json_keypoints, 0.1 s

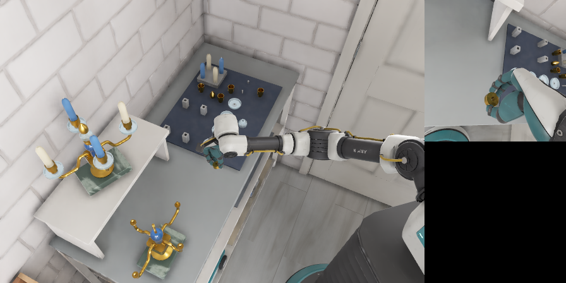R 428 -541 126, -14 36 -92, 39 -84 -39, 24, tips 15 28 124, 24 67 126, 6 66 125, -10 42 56, -22 42 51. Base. Camera 626 144 1272, -15 -56 -82, -96 27 -1
{"arm": {"points": [444.4, -584.4, 237.1, 419.5, -522.7, 134.9, 436.4, -559.4, 118.0], "thumb": [15.0, 27.6, 124.0], "index": [24.5, 67.0, 125.8], "middle": [5.8, 65.6, 124.9], "ring": [-10.4, 42.1, 56.1], "little": [-22.1, 41.8, 50.9]}, "base": [0.0, 0.0, 0.000]}

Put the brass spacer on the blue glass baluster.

{"arm": {"points": [488.6, -554.0, 257.1, 464.6, -501.9, 150.7, 480.3, -524.2, 140.2], "thumb": [15.9, 38.1, 121.2], "index": [23.4, 61.0, 124.4], "middle": [5.9, 60.2, 123.4], "ring": [-10.7, 42.3, 56.0], "little": [-21.7, 41.8, 50.7]}, "base": [0.0, 0.1, 0.000]}
